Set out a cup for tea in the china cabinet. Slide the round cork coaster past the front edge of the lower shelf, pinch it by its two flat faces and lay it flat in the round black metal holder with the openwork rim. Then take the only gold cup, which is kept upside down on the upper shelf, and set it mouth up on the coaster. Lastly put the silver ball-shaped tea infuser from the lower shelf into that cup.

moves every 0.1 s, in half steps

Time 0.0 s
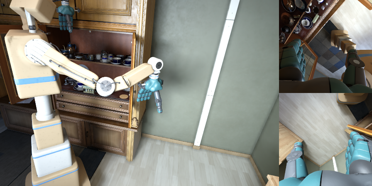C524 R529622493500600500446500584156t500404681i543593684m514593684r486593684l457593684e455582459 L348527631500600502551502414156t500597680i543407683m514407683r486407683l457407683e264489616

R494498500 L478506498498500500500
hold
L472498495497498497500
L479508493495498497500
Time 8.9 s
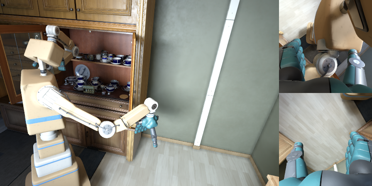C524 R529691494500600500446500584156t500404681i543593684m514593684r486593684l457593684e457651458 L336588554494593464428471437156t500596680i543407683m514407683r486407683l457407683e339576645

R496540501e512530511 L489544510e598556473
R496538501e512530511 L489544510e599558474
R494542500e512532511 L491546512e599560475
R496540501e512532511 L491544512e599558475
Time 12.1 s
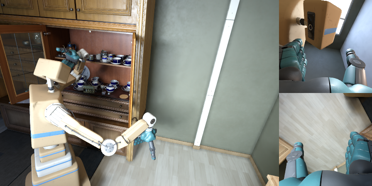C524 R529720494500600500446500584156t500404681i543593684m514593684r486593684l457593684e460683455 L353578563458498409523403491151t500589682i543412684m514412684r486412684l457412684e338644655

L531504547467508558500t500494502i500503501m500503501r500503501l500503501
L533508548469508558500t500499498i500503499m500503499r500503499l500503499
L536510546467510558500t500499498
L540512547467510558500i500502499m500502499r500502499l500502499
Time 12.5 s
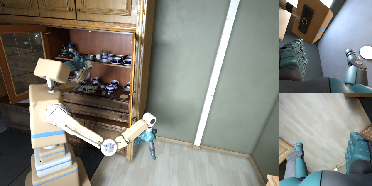C524 R529720494500600500446500584156t500404681i543593684m514593684r486593684l457593684e460683454 L363578572462457418563423511146t500588682i543415684m514415684r486415684l457415684e335667652

L543514550467512558500t500499499i500504500m500504500r500504500l500504500
L547514551465512557500t500497499i500505500m500505500r500505500l500505500
L550518554465514557500
L550520556465516555500t500496500i500504500m500504500r500504500l500504500
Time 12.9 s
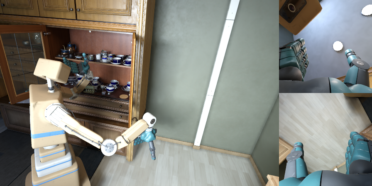C524 R529720494500600500446500584156t500404681i543593684m514593684r486593684l457593684e460683454 L376580583480425437591462517139t500585681i543420684m514420684r486420684l457420684e331689642

L551524558463516555500t500496500i500504500m500504500r500504500l500504500
L553528561462516554500t500496500i500504500m500504500r500504500l500504500
L557534562460518552500t500496500i500504500m500504500r500504500l500504500
L559536562461518550500t500496500i500504500m500504500r500504500l500504500
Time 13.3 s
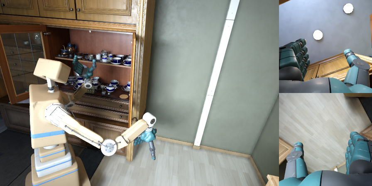C524 R529720494500600500446500584156t500404681i543593684m514593684r486593684l457593684e460683455 L389585593504408460599500510131t500581681i543424684m514424684r486424684l457424684e325706629

L559540562461520550500i500504500m500504500r500504500l500504500
L555544559462520546500t500497500i500504500m500504500r500504500l500504500
L543540550468516537500t500497500
L530530538477512527500t500497500
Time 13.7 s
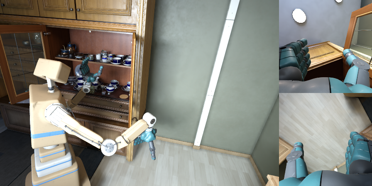C524 R529720494500600500446500584156t500404681i543593684m514593684r486593684l457593684e460683455 L403594604531406484594533491123t500578681i543429684m514429684r486429684l457429684e322716617

L508514525488508514500t500497499
L492500515t500499500
Lt500496500i500503500m500503500r500503500l500503500
Lt500499500i500500499m500500499r500500499l500500499
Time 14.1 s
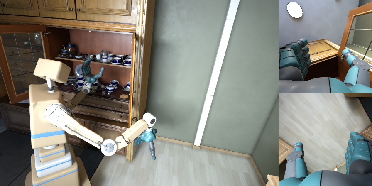C524 R529720494500600500446500584156t500404681i543593684m514593684r486593684l457593684e460683455 L407597606536408488591538485118t500574681i543431684m514431684r486431684l457431684e321718614

Lt500497500i500501500m500501500r500501500l500501500
Lt500499500i500499500m500499500r500499500l500499500
L485492509
L484492506
L483492508
hold
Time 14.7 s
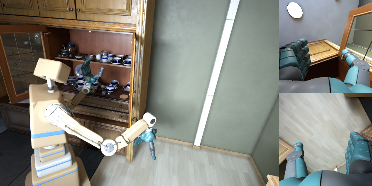C524 R529720494500600500446500584156t500404681i543593684m514593684r486593684l457593684e460683455 L406596606536408488592538486118t500574681i543430683m514430683r486430683l457430683e322718614

hold
hold
L498500518499498506500
L525520539496492517500
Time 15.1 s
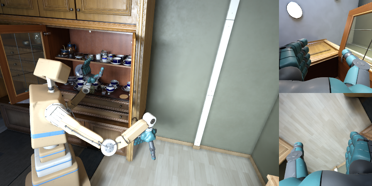C524 R529720494500600500446500584156t500404681i543593684m514593684r486593684l457593684e460683455 L407597606538408489591539486118t500574681i543430683m514430683r486430683l457430683e321718614

L563552570490486532500
L595590598484482546500
L608628618481478557500
L609670614482476578500
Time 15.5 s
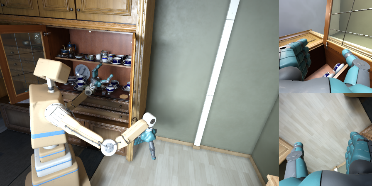C524 R529720494500600500446500584156t500404681i543593684m514593684r486593684l457593684e460683455 L426613620560420501580560491118t500574681i543429683m514429683r486429683l457429683e319719612

R496498501 L589684613475476576500
L556670613474470562500
L533642589480476547500
L514596551488486532500
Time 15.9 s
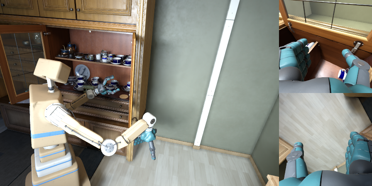C524 R529720494500600500446500584156t500404681i543593684m514593684r486593684l457593684e460683455 L446651643588459524545589489118t500574681i543430683m514430683r486430683l457430683e315721610

L501546521494494517500
hold
hold
L494498507500498500500
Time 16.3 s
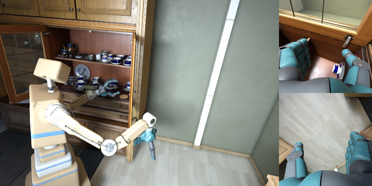C524 R529720494500600500446500584156t500404681i543593684m514593684r486593684l457593684e460683455 L447660646591469529535593487118t500574681i543430683m514430683r486430683l457430683e314721609

L496500507
L505506514491500502500
L517516523479504503500i500502500m500502500r500502500l500502500
L534526537465506510500i500501500m500501500r500501500l500501500
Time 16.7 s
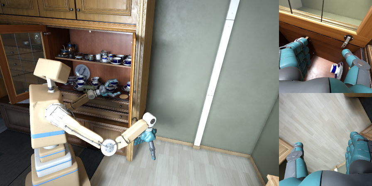C524 R529720494500600500446500584156t500404681i543593684m514593684r486593684l457593684e460683455 L450661648591473530534592480118t500574681i543430683m514430683r486430683l457430683e316721610

L545536549454508517500t500493500i500503500m500503500r500503500l500503500
L547536551449510522500t500497500i500504500m500504500r500504500l500504500
L545538552446510526500t500496500i500505500m500505500r500505500l500505500
L539536549448512528500t500496500i500505500m500505500r500505500l500505500
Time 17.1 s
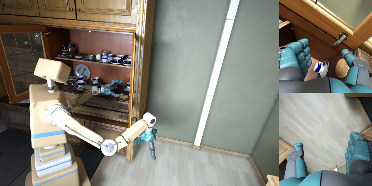C524 R529720494500600500446500584156t500404681i543593684m514593684r486593684l457593684e460683455 L461670659596498528518582446111t500571681i543433683m514433683r486433683l457433683e324712622

L535536548448514528500i500505500m500505500r500505500l500505500
L526534544448516528500t500496500i500505500m500505500r500505500l500505500
L519532540447518530500t500496500i500505500m500505500r500505500l500505500
L510534535449518529500t500496500i500505500m500505500r500505500l500505500
